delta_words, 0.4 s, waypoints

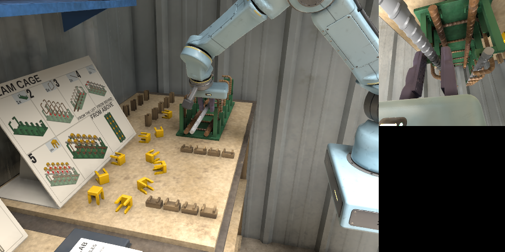R 45 330 935, 10 93 37, -96 0 26, 22. Base. Camera 468, 0 39 92, 100 0 0

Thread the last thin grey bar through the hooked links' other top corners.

R left 43 down 1 near 156 tipaway 0
